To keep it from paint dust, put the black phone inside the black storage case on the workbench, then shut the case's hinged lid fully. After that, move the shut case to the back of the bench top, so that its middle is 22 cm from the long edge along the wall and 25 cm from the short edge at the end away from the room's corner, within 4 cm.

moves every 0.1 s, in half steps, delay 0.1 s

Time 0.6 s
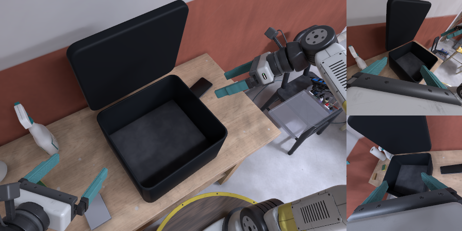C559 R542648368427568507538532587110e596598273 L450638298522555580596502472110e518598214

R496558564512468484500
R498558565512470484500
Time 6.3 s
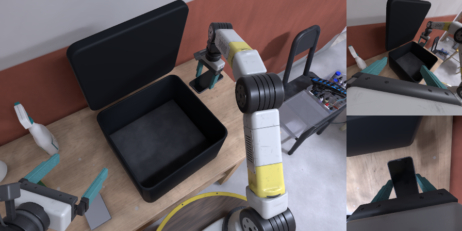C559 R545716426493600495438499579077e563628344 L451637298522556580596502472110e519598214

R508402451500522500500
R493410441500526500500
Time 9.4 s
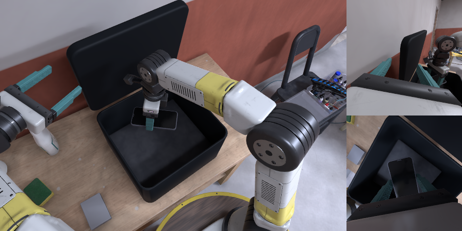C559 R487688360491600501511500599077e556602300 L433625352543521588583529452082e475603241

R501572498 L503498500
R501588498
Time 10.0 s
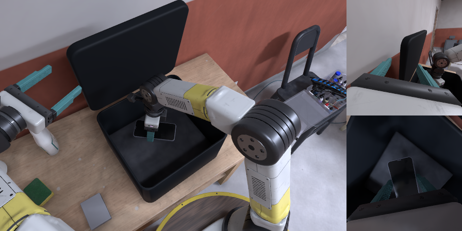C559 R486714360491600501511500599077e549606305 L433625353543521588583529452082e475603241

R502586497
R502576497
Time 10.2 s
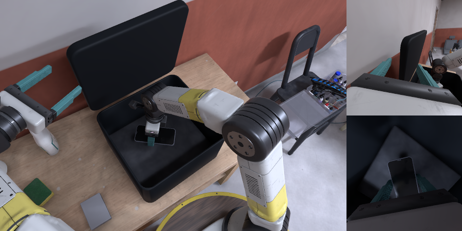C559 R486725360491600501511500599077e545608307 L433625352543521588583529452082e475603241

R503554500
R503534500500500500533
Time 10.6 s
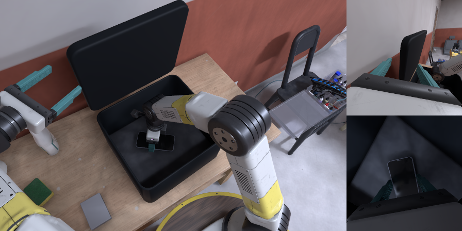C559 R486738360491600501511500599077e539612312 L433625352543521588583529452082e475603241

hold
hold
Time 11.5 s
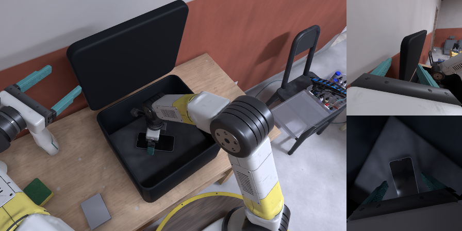C559 R486733359491600501512500599110e542610310 L433625352543521588583529452082e475603241

R504394498493516510500
R507392497493518510500
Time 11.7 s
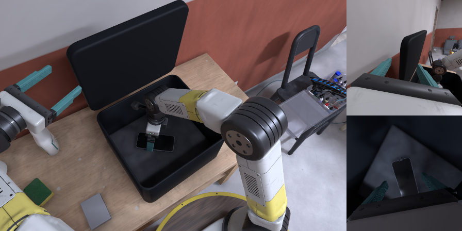C559 R486723359488599499517503598110e547607307 L433625352543521588583529452082e475603241

R514394498492520511500
R522396496492520511500
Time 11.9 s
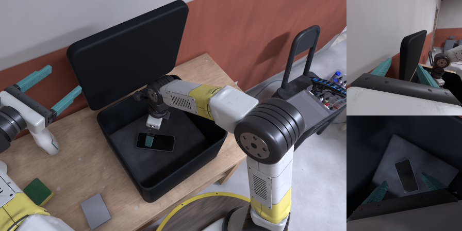C559 R487711359484599498524506597110e553604304 L433625352543521588583529452082e475603241

R543406494491522513500
R563420494491522513500 L506500502
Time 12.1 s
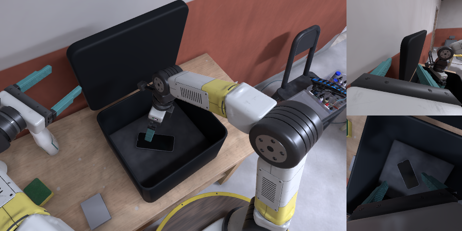C559 R489700359479598496531510595110e560602301 L433625352543521588583529452082e475604241

R583440493491522513500 L515504520
R595458491492522511500 L526508543
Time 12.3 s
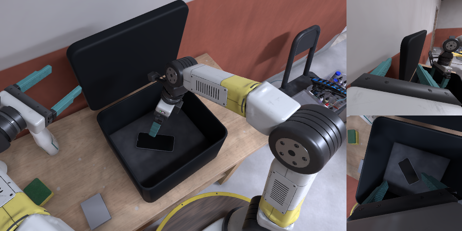C559 R495691358474596495538515591110e569599297 L434625353543521588583529452082e475603241

R602474491492520511500 L535514562
R605484491492518511500 L541516563502502501480
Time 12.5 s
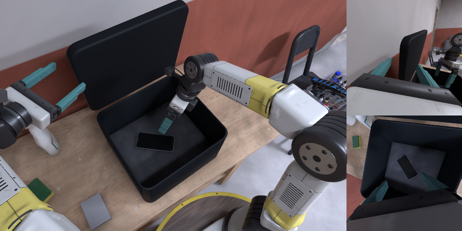C559 R505686357469595495545519587110e579598293 L436626357543521588583529452082e475604242

R606488489493518510500 L547518534506506512500
R606488489491518509500 L551518494511508520500
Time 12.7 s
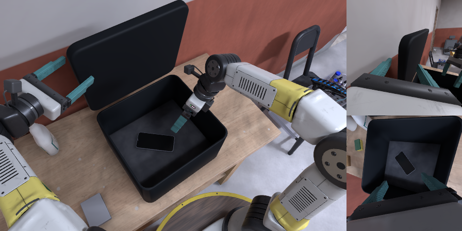C559 R517684357464593494550524583110e587598289 L440628365544521587582529451082e474604245

R606488489491518509500 L551516460514510525500
R605492491493518510500 L549520442515514528500
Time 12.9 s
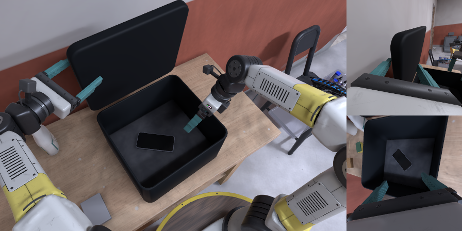C559 R528683356460592494555529579110e595598284 L445631365545520587579537451083e476603243

R603500493493520510500 L549526434515514530500
R602512491492520511500 L546528432515514530500
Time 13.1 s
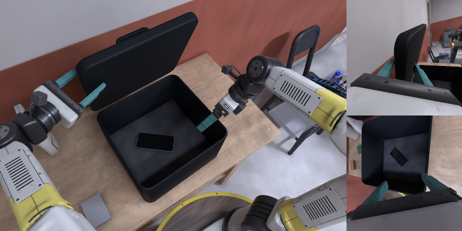C559 R539682355456590495559533574110e601599279 L450633359547520586572548450062e480602239

R598528494492520511500 L545532434516514529500
R593542493492520511500 L542538434516514529500
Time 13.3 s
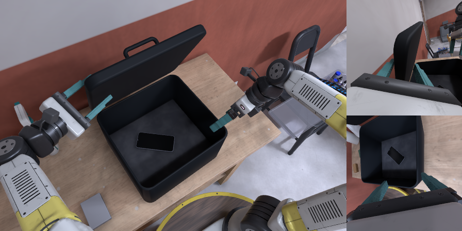C559 R551683354452587496563538568110e605600275 L455636352549520585563559450062e484600235

R583558493492522511500 L540544433516516529500
R575570495492522511500 L538548433516516529500
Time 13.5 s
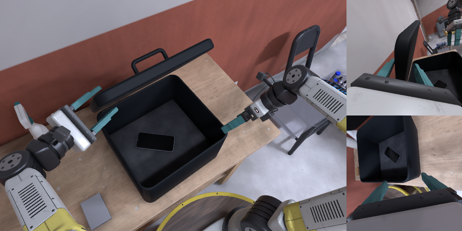C559 R561688354447585497566543562110e607601273 L460640345550520584554568451062e488599232

R564580496491520509500 L537554438517514527500
R552580495493516507500 L535558441517514527500
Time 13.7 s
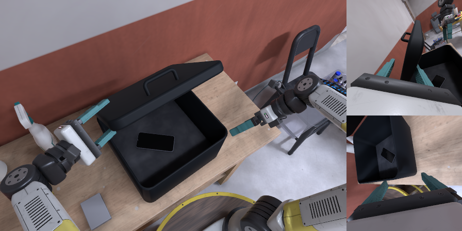C559 R569695353443582499568548555110e605600275 L464646338553521582543577453062e491598229

R541566495495514507500 L532566444517516527500
R530546496498510503500 L531570446517516527500
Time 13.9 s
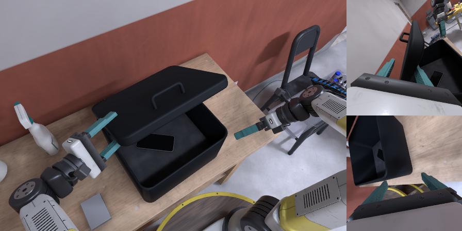C559 R575704353440580500570552549110e600599282 L468652332555520581533584457063e492598228

R516524499499504502500 L525570451519514526500
L521568456517512524500
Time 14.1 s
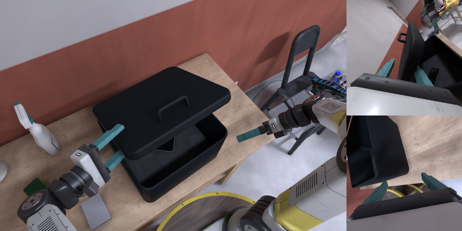C559 R578710353439579502571554545110e595599289 L472660326557520580522589461063e492598228

R500500497 L517564466515512523500
L514558470513510519500
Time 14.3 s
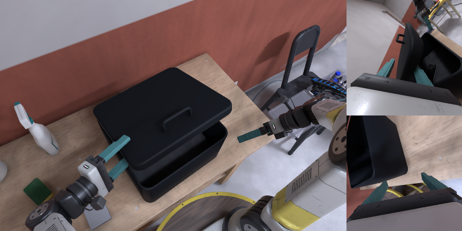C559 R579711353438579501571555545110e594599292 L474668322559520579512594467063e490599228

L509548477511510515500
L506538482508508513500
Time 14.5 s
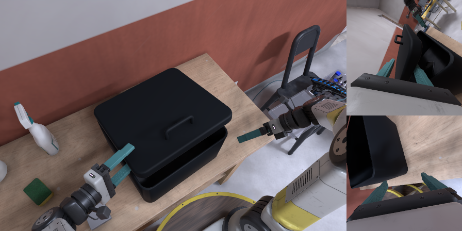C559 R579711353438579502571555545110e594599291 L476674319560520578504596472063e487599230

L505532486506506512500
L502528487506504509500
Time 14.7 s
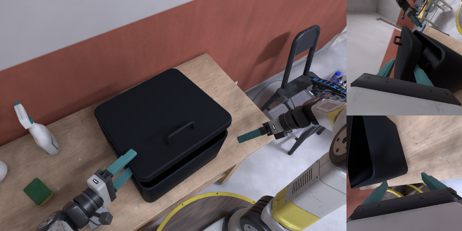C559 R579711353438579502571555545110e594599291 L477679317561520577498597476063e484600232

L497524480504504508500
L489518475503504507500
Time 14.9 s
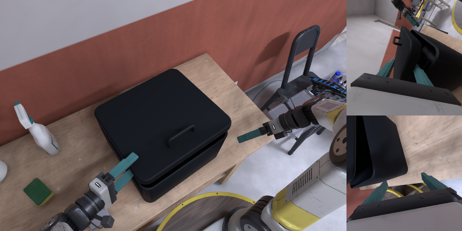C559 R579711353438579501571555545110e594599291 L477682316562520576495598479063e482601233

L479508468
L473502461
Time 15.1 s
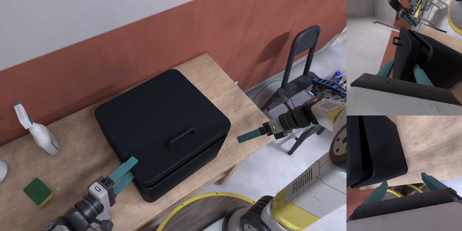C559 R579711353438579501571555545110e594599291 L476684314562521576492598480063e480601233

L469498461500500500500
L474498464
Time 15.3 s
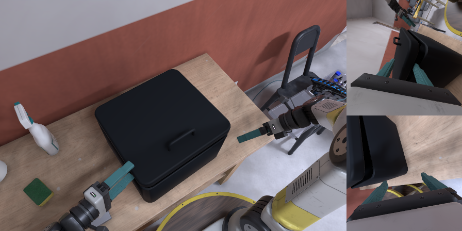C559 R579711353438579501571555545110e594599291 L473685310562521576491598480062e479602232

L485500477
hold
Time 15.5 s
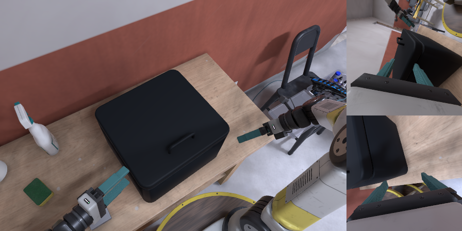C559 R579711353438579501571555545110e594599291 L470684306562521576491598480062e478602232

hold
hold
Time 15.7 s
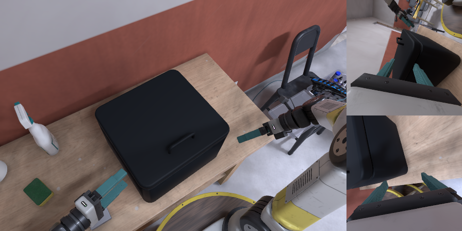C559 R579711353438579501571555545110e594599291 L469685305562521575491598480062e478602232

hold
L501498498
R500498497
hold
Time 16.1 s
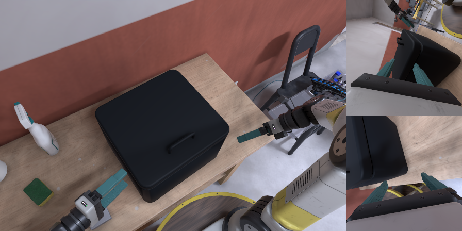C559 R579711353438579501571555545110e594599291 L469684305562521575491598480062e478602232

hold
hold
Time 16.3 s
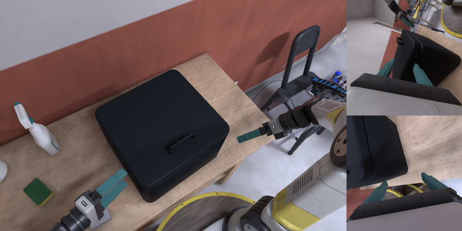C559 R579711352438579502571555545110e594599291 L469684305562521575491598480062e478602232

L497506505494496498540
L490512510488490496540
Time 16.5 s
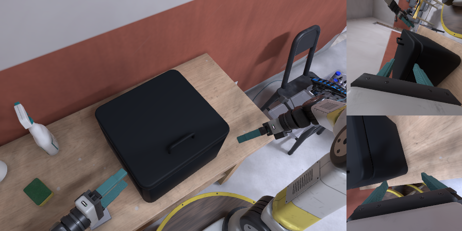C559 R579711352438579501571555545110e594599291 L469684305562521575491598480062e478602232

L487518515482484494540
L482520519477480494540
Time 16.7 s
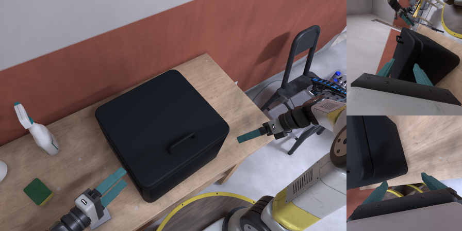C559 R579711352438579501571555545110e594599291 L468686307560523576494597475063e478602232

L481522520475478494525
L482524522473478493500
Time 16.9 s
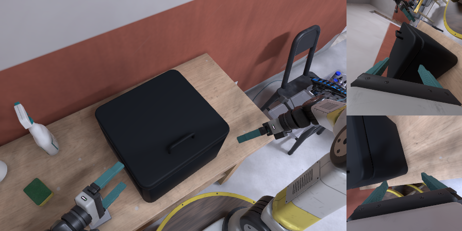C559 R579711352438579501571555545110e594599291 L466688309555528578498594467103e480601232

L482524522473478493500
L482524522473478493500
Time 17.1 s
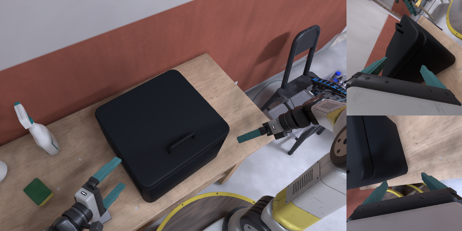C559 R579711352438579501571555545110e594599291 L464691311550535579504591458110e482601231

L483524520473476493500
L485524521475478494500
